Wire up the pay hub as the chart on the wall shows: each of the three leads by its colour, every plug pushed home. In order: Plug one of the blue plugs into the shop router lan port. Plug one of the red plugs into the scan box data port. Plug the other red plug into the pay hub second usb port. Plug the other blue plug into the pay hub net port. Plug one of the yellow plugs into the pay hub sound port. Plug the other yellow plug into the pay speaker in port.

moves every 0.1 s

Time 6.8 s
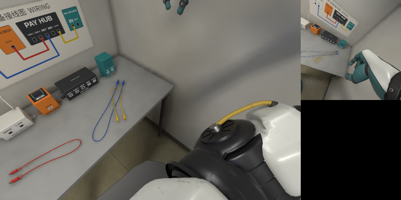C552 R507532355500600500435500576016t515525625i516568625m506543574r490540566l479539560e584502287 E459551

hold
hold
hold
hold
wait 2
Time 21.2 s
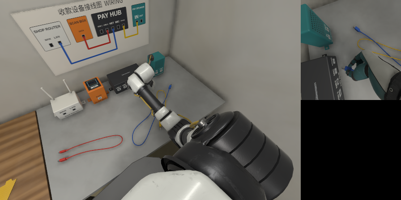C553 R483651394443567548577563504001t516536624i516559625m506545563r489543556l478542552e527625301 E457552

Rt501507498i501493498
R499498499500500501500t501504499i500496499m500499501
Rm500499502r500499501l501499501
Rr500499502
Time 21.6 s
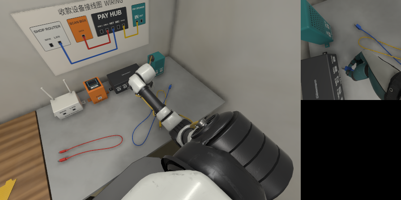C553 R482652394440565547576565505002t517535625i516560625m506544564r489543557l478542552e528625301 E457552

Rm500500502l501499502 B500501502
B498507512
B494516527
B490525543
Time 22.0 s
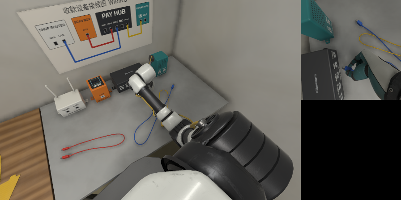C553 R481652393440565546575565505002t517535625i516560625m506544566r490542559l478541553e526625300 E457552

B486533556
R499497496 B484538565
B482542572
B482542573
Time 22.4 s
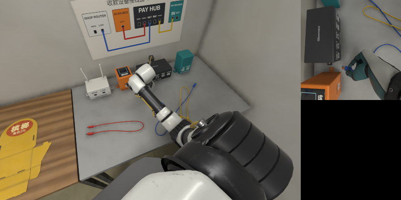C553 R482651393441565547576565505002t517535625i516560625m506544566r490542559l478541553e528626301 E457552

B482541570
B484536563
B487530553
B491523540
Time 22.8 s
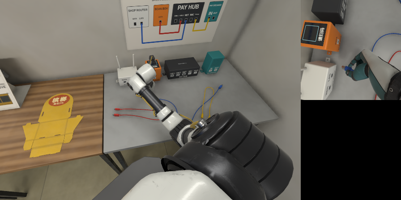C553 R483652394441565547576565505002t517535625i516560625m506544566r490542559l478541553e529625302 E457552

B495514524
hold
hold
hold
